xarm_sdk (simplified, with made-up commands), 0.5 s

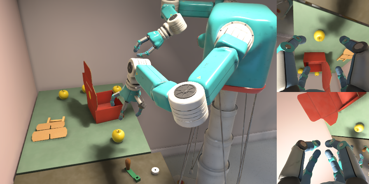R 414 120 385, 73 37 -57, -62 72 -32, 19, tips 0 -17 123, 16 0 123, 0 16 123, -16 0 123. L 399 333 209, 33 -12 -94, -5 99 -14, 94, tips 0 54 123, 54 0 123, 0 -54 123, -54 0 123. Base. Camera 74 1131 733, 28 -84 -46, -95 -32 0
right.set_servo_cartesian([414.3, 119.7, 384.6, -151.1, 49.2, -116.9])
right.set_gripper_position(128)
right.move_thumb(0.0, -16.5, 123.3)
right.move_index(15.9, 0.0, 123.3)
right.move_middle(0.0, 15.8, 123.2)
right.move_ring(-15.8, 0.0, 123.3)
left.set_servo_cartesian([398.5, 333.4, 209.3, -171.3, 18.5, -174.6])
left.set_gripper_position(637)
left.move_thumb(0.0, 54.1, 123.1)
left.move_index(54.1, 0.0, 123.0)
left.move_middle(0.0, -53.8, 122.8)
left.move_ring(-53.8, 0.0, 122.8)
base.move(0.0, 0.0, 0.0)

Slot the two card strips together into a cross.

right.set_servo_cartesian([416.1, 120.9, 383.6, -151.2, 49.2, -117.0])
right.set_gripper_position(126)
right.move_thumb(0.0, -16.4, 123.3)
right.move_index(16.7, 0.0, 123.1)
right.move_middle(0.0, 16.1, 123.4)
right.move_ring(-16.7, 0.0, 123.2)
left.set_servo_cartesian([399.2, 334.3, 208.9, -171.3, 18.5, -174.6])
left.set_gripper_position(638)
left.move_thumb(0.0, 54.2, 123.1)
left.move_index(54.3, 0.0, 122.8)
left.move_middle(0.0, -54.1, 122.8)
left.move_ring(-54.0, 0.0, 122.8)
base.move(145.3, 0.3, 2.0)
